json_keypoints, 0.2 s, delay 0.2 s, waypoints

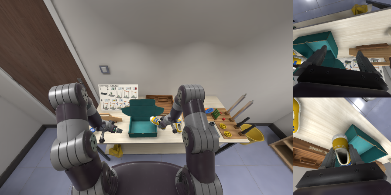R 467 -123 146, 27 23 -93, -70 72 -2, 44. L 404 246 190, 34 -14 -93, 37 93 -1, 94. Base. Camera 41 1 897, 71 0 -71, 0 -100 0
{"right": {"points": [434.8, -150.9, 258.4, 489.4, -146.0, 147.0, 445.0, -100.4, 145.5]}, "left": {"points": [362.6, 262.6, 301.8, 424.4, 298.6, 189.8, 382.7, 192.5, 190.8]}, "base": [0.0, 0.0, 0.000]}

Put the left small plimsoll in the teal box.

{"right": {"points": [469.3, -98.4, 252.8, 515.1, -70.6, 142.6, 469.8, -50.8, 139.9]}, "left": {"points": [362.6, 262.5, 301.1, 424.7, 298.5, 189.4, 383.6, 192.2, 190.4]}, "base": [0.0, -0.2, 0.000]}
